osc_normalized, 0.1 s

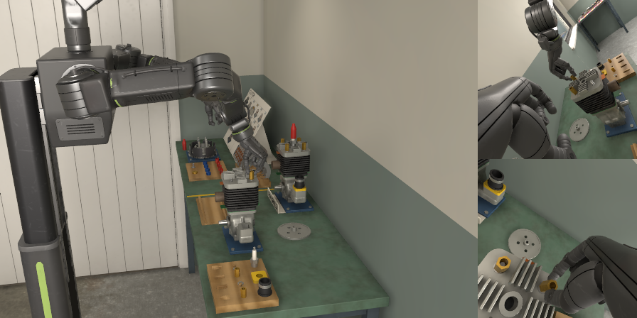R 515 -29 236, -21 5 -98, 95 -21 -22, 2, tips 10 28 104, 16 48 105, 6 37 53, -8 34 48, -18 34 44. L 447 228 313, 12 -29 -95, -35 88 -31, 18, tips 14 -18 90, 14 -60 91, 5 -36 62, -8 -34 55, -18 -32 50. Base. Camera 230 -1392 776, 17 93 -34, 98 -18 -2

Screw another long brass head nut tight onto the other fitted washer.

[-0.003, 0.001, -0.001, -0.003, 0.007, -0.337, 1.00, 0.000, 0.000, 0.000, 0.000, 0.000, 0.000, 0.000, 0.000, 0.000, 0.000, 0.000, 0.000, 0.000, 0.000, 0.000, 0.000, 0.000, 0.000, 0.000, 0.000, 0.000, 0.54, 0.000, 0.000, 0.000, 0.000, 0.000, 0.000, 0.000, 0.000, 0.000, 0.000, 0.000, 0.000, 0.000, 0.000, 0.000, 0.000, 0.000, 0.000]
